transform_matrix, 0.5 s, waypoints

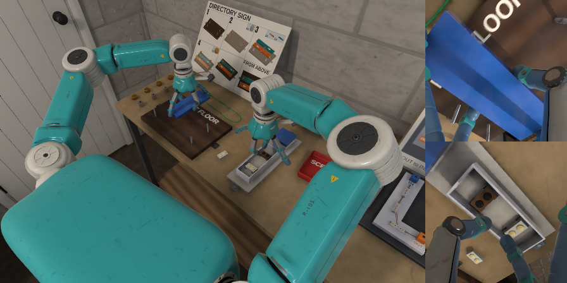R 476 -72 81, 0 0 -100, -99 16 0, 18, tips 0 -16 123, 94 0 111, 0 15 123, -96 0 108. L 522 247 85, -1 0 -100, -17 -98 0, 51, tips 0 32 123, 87 0 115, 0 -33 123, -82 0 118. Base. Camera -33 -296 704, 53 43 -73, 58 -81 -5
right matrix: -0.155 -0.988 -0.004 0.476 -0.988 0.155 -0.001 -0.072 0.002 0.004 -1.000 0.081; gripper: 0.018; thumb: 0.000 -0.016 0.123; index: 0.094 0.000 0.111; middle: 0.000 0.015 0.123; ring: -0.096 0.000 0.108
left matrix: 0.985 -0.173 -0.007 0.522 -0.173 -0.985 0.000 0.247 -0.007 0.002 -1.000 0.085; gripper: 0.051; thumb: 0.000 0.032 0.123; index: 0.087 0.000 0.115; middle: 0.000 -0.033 0.123; ring: -0.082 0.000 0.118
base: 0.000 0.000 0.000

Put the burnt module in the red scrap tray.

right matrix: -0.159 -0.987 -0.005 0.486 -0.987 0.159 -0.001 -0.074 0.002 0.005 -1.000 0.072; index: 0.097 0.000 0.108; middle: 0.000 0.016 0.123
left matrix: 0.985 -0.172 -0.007 0.523 -0.172 -0.985 0.001 0.248 -0.007 0.000 -1.000 0.085; gripper: 0.036; thumb: 0.000 0.004 0.110; index: 0.081 0.000 0.118; middle: 0.000 0.006 0.103; ring: -0.078 0.000 0.120
